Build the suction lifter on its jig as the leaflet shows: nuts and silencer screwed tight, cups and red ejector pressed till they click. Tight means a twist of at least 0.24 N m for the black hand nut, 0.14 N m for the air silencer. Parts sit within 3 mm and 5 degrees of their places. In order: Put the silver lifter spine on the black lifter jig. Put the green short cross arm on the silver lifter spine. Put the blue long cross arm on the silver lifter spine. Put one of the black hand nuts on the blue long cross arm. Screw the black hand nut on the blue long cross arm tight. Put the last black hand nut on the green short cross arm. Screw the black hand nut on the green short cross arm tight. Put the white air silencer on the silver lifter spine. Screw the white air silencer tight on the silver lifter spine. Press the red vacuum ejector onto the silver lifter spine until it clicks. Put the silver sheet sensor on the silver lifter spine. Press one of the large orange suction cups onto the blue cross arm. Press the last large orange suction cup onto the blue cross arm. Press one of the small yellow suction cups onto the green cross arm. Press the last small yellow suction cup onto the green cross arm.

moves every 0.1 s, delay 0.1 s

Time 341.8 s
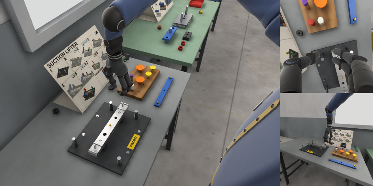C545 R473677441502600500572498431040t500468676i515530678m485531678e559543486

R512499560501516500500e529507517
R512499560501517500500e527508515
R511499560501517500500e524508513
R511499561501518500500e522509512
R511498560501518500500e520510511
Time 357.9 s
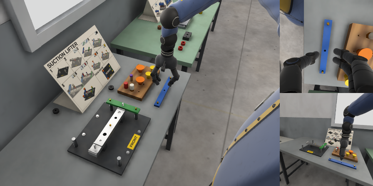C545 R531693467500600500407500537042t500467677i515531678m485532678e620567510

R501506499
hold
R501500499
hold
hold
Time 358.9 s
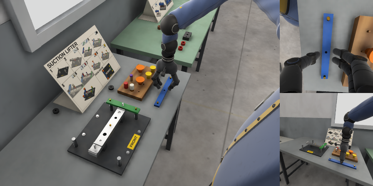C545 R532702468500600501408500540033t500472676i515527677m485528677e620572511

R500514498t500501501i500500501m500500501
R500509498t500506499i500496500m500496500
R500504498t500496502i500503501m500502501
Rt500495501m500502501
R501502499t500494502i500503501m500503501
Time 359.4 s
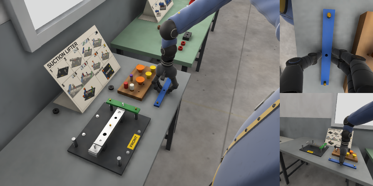C545 R532708468500600501408499540028t500475675i515525677m485525677e619576511

Rt500494502i500503501
Rt500494502m500504501
Rt500494502i500504501
R501501498t500500501i500498501m500498501
Rt500503501i500497501m500497501
Ri500496500m500496500
R501503498t500505500i500495500m500495500
Rt500502500i500499500m500499500
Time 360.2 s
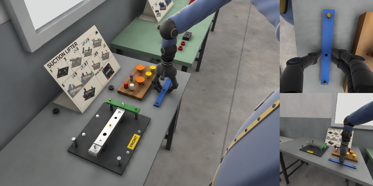C545 R532707468500600501408500540028t500474677i515525678m485525678e619576511

R500504499t500508497i500494498m500494498
Rt500515494i500489496m500489496e500500500
Rt500521492i500485495m500484495
hold
hold
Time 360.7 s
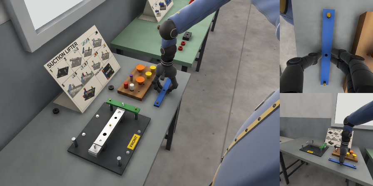C545 R532708468500600501408500540025t500476676i515523677m485523677e618575511

R502502498
R501497498
R501492498
R501485498
R501481498
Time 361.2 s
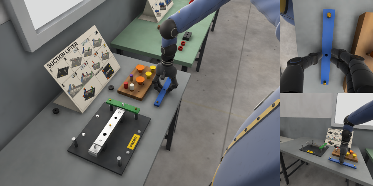C545 R532706468500600500408500540024t500476676i515523678m485523678e619575511

R500486499
hold
hold
R500498498
R500496498
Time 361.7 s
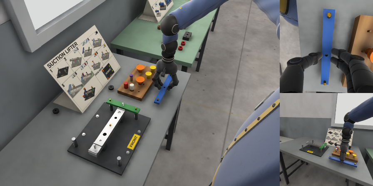C545 R532702468500600501408499540024t500476676i515523678m485523678e621573511

R500491498
R499484497
R494476492500497500500
R487469484500494500500e487483497
R476469473500490500500e471480495
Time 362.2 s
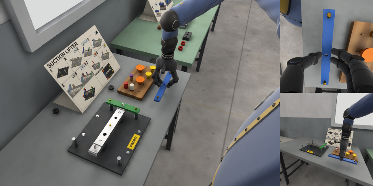C545 R531694466499600500407499537024t500476676i515523678m485523678e620570511

R468472464501486500500e458480493
R463477458501482499500e448484491
R461480456500480500500e447487488
R461483455499479500500e447488485
R461484455500478500500e447488483
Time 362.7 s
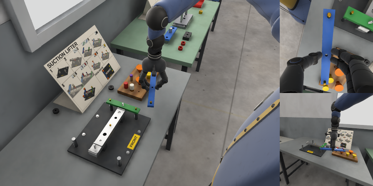C545 R512682445499600501400499507024t500476676i515523678m485523678e595559506

R461483455500477500500e448488480
R461483454500476501500e450487477
R461484455500476501500e452488475
R461484455500475500500e453490474
R461484455500476500500e455488471
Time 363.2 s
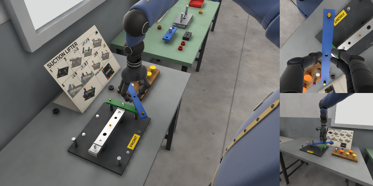C545 R490674420499600501408500461024t500476676i515523678m485523678e564551492

R460483455500476501500e456489468
R461483455500476501500e459489467
R461484455500478501500e460491465
R461488454500479501500e461492463
R462493456500480501500e463496463
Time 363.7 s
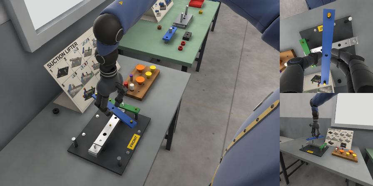C545 R468665395499600501434500425024t500476676i515523678m485523678e539544472

R468504463500483501500e468504469
R476515471500486500500e473510475
R487522484500489501500e483515487
R495524493500493501500e490517496
R499518497499497501500e495514500
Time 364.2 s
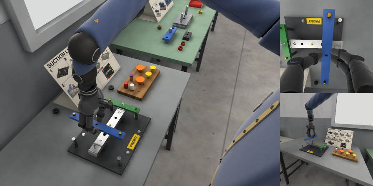C545 R454673380499600501458500409024t500477676i515523678m485523678e522546456

R500510499500499501500
R502505499
R501501498
hold
R500499499
hold
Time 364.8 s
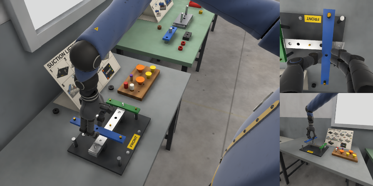C545 R454678380498600501459500409024t500477676i515523678m485523678e520549455

Rt500518493i500485495m500484494
hold
hold
R499499489
R498501480
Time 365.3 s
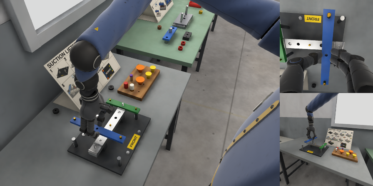C545 R454678380498600501459500409024t500476676i515523678m485523678e520550455

R497502476
R497502476500500500500
R498502479
R499504484
R499506490
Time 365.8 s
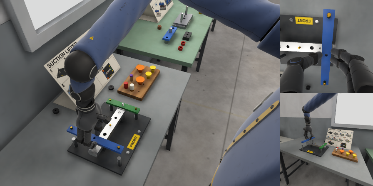C545 R453680369498600500459500409024t500476676i515523678m485523678e514552448

R500507494
R500507497e498506500
R500508499e499505501
R500508499e499506501
R501508499e499509502
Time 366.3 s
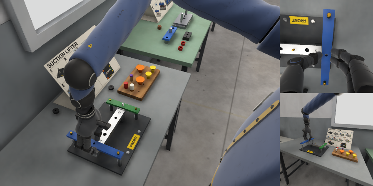C545 R452684366498600500459499409024t500476676i515523678m485523678e512555446

R501507499e499509502
R500507499e499506501
R500504498e499504500
Re500502501
R501499499500500500500
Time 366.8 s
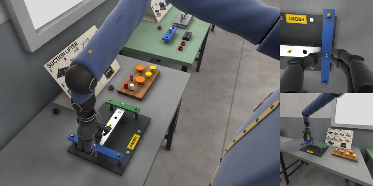C545 R452689366498600500459499409024t500476676i515522677m485523678e511558446

hold
R501500498t500514495i500489497m500488496
Rt500505499i500496499m500496499
Rt500499500i500501500m500501500
R500500499t500498500i500502500m500502500
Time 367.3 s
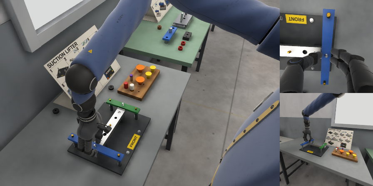C545 R452689366498600500459499409025t500475676i515522677m485523678e512558446

Rt500497499i500504500m500503500
Rt500497500i500504500m500504500
hold
Rt500498500
Ri500501500
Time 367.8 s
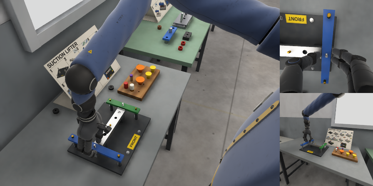C545 R452689366498600500459499409033t500472676i515527678m485527678e511559446

Rt500498500i500501500m500501500
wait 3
R500492498
R499484500
R494477507500504500500
R486473515500508500500t500499500i500502500m500502500e507486505
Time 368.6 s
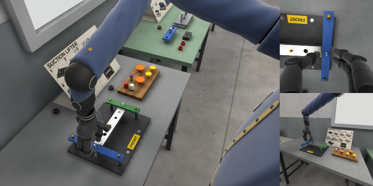C545 R452686366498600500459499409036t500470676i515528678m485528678e512557447

R474477526500514500500e506491505
R465485536500521499500m500501500e505500507
R460495542500526499500e501509505
R457502543500529500500e497515502
R457508543500531500500e494521499
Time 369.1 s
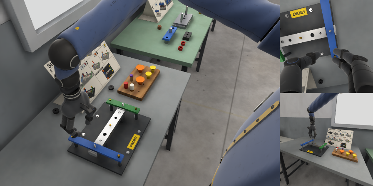C545 R437676383499600500432499426038t500469676i515530678m485530678e515554450

R457511543501531500500e490524494
R456513542501532500500e486520486
R455514541501532500500e483514478
R456515541501531501500e481521476
R456515540502529501500e479530472
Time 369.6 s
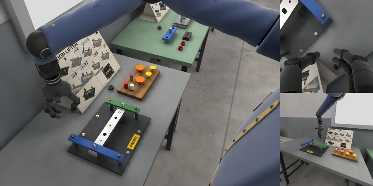C545 R412683407501600499402501478039t500469676i515530678m485530678e509563444

R460517537502525501500e477533466
R466519531501521501500e477531460
R476519522501515501500e481525465
R485516513502509501500
R493513505502505501500
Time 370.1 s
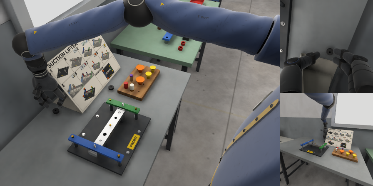C545 R392692426502600498402502522039t500469676i515530678m485530678e498577427

R498509500
R501506499
hold
hold
hold
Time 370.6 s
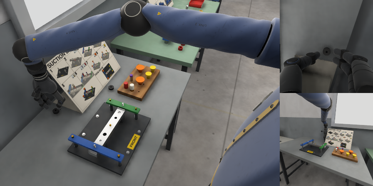C545 R390697428501600500404501526039t500469676i515530678m485530678e497582423

hold
hold
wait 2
R503499499
hold
hold
